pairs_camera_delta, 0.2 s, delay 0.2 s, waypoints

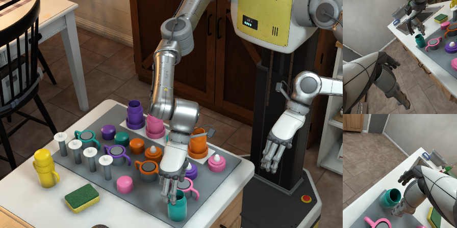R 16 223 1695, 3 78 63, -41 59 -70, 77, tips 11 4 134, 26 98 136, 7 97 136, -11 44 71. L 316 122 1713, 3 78 63, 63 -50 60, 104, tips 9 10 133, 25 -112 135, 7 -113 135, -11 -113 131. Base. Camera 1366, -3 -78 -63

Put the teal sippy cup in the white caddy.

R: position x=+1 y=+20 z=+16 rotation rx=+0.2 ry=+0.2 rz=+0.3 grip=-31 thumb thumb_x=+3 thumb_y=+16 thumb_z=+0 index index_x=+0 index_y=-17 index_z=-1 middle middle_x=+0 middle_y=-18 middle_z=-1 ring ring_x=+0 ring_y=+0 ring_z=+0 | L: position x=+0 y=-1 z=+0 rotation rx=+0.1 ry=+0.6 rz=+0.0 | base forward=+0 left=+0 turn_left=+0.0
